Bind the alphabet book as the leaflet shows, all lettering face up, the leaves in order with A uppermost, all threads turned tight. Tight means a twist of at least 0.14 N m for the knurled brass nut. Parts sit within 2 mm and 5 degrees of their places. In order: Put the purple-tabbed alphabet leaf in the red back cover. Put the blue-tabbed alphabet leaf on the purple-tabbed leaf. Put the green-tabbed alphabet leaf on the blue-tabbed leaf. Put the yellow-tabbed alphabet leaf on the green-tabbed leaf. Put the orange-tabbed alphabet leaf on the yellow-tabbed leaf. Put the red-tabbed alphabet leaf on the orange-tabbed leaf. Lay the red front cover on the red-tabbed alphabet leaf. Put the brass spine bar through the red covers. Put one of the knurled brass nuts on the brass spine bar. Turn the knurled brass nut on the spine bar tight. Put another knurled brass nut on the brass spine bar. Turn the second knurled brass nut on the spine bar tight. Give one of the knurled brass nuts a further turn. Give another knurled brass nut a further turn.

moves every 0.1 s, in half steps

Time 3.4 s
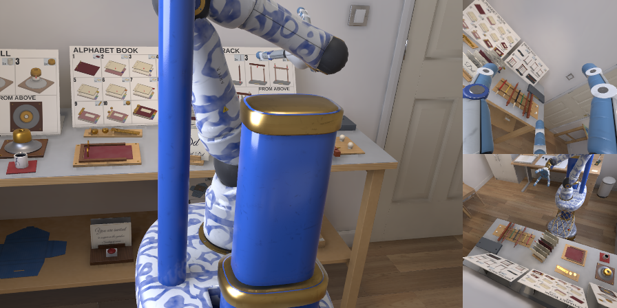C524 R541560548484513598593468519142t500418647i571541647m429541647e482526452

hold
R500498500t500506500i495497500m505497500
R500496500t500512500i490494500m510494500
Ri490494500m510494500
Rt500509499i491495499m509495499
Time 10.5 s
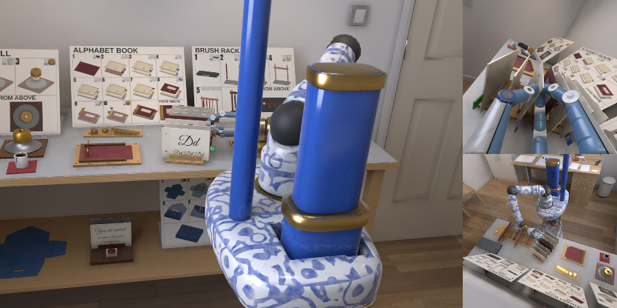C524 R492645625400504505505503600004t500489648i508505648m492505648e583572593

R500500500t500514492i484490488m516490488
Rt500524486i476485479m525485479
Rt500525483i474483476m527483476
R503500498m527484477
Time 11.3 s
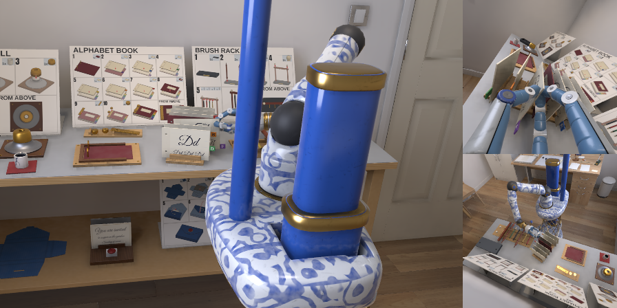C524 R499641624401514505505502600000t500492646i505504646m494504645e583564589

R520446498499500456500
R498442497501498451500
R483446499501498448500
R477452500500498446500
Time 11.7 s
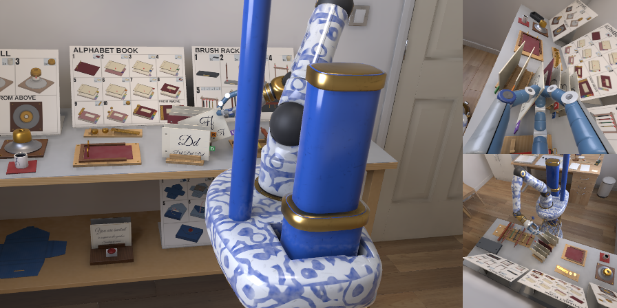C524 R499631624413549504505501600000t500492646i505504646m494504645e568539574

R471458499500500446500
R464466498500500446500
R458474500500500446500i476482478
R454480502499500447500
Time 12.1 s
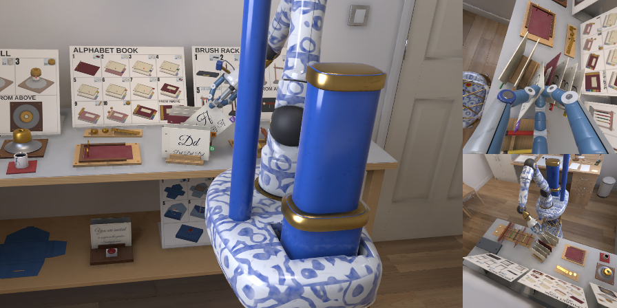C524 R492625623439579503504499600000t500492646i505504646m494504645e549526560

R451486504499502447500
R448494503499502447500
R446504504499502447500
R449514505499502447500
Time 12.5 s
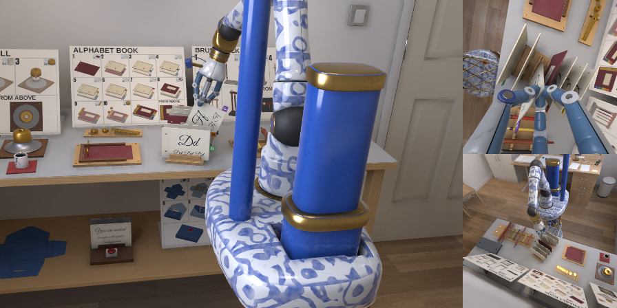C524 R483625624468595502504500600000t500492646i505504646m494504645e536526559

R455520503501502451500
R464524503499502456500
R475522501499502468500
R482516501501500478500i474484476
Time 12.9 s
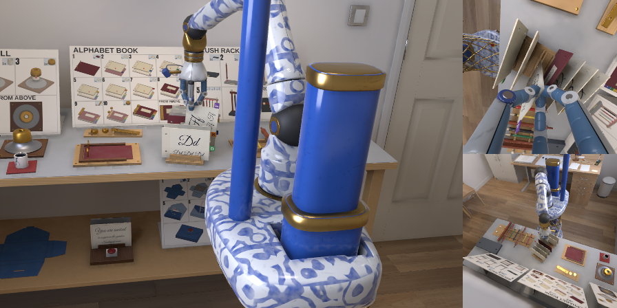C524 R475630625500600501505499600000t500492646i505504646m495504645e522532566

R492510498500500488500
R496506498499500494500t500518489i479487483m521487484
Rt500506497i493495496m508495496
Rt500499500i501500500m499500500
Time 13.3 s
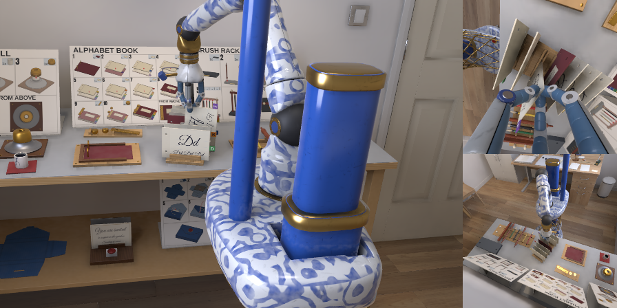C524 R474631624504600500505499600000t500491646i505505646m494505646e519534567

Rt500499500i501500500m499500500
Rt500499499i501500499m499501499
Rt500499499i502501499m498501499
Rt500495500i506503500m495502500
Rt500487500i511505500m490505500
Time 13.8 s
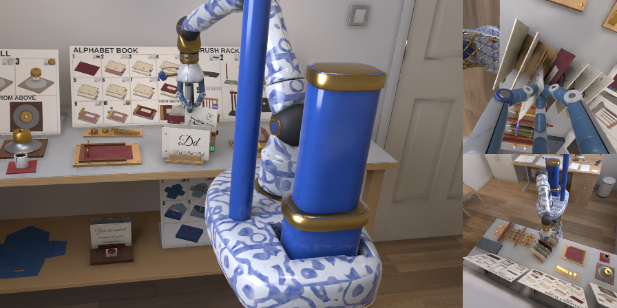C524 R475631624504600501505499600006t500488646i508506646m491506645e519534567

Rt500487500i512506501m489505501
R504500500501500506500t500492500i509504501
R510500501501500518500
R518498499501500529500t500501500
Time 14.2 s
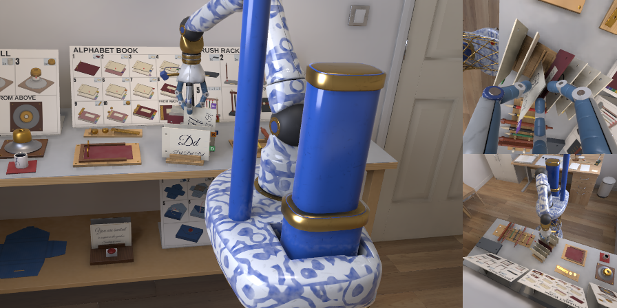C524 R475631624501600501505499600029t500476646i519511647m482511646e522533566

R522500498499498538500
R526502496500498547500t500501500
R527504498500500551500
R529504499501500553500
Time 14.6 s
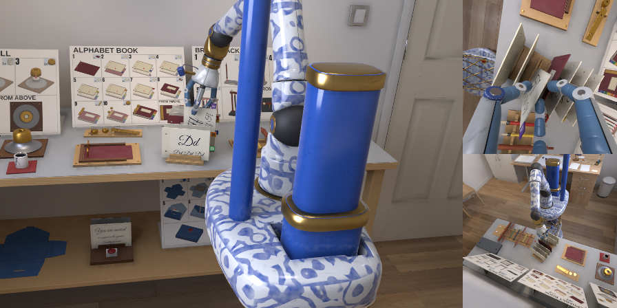C524 R479631624468595502505499600030t500477646i520512647m480511646e535528563

R529506499501498553500
R531506500501498553500
R529508499501500556500
R527512498501500556500
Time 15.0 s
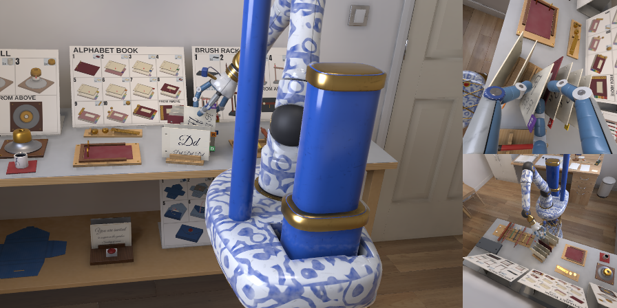C524 R485632624435576504505499600030t500477646i520512647m480511646e552530567

R527512498502498555500t500502500i497498500m502499500
R527512498502498555500t500504500i495497500m504498500
R525512499501500556500e620588549
R523512500500500551500t500504500i495497500m504497500
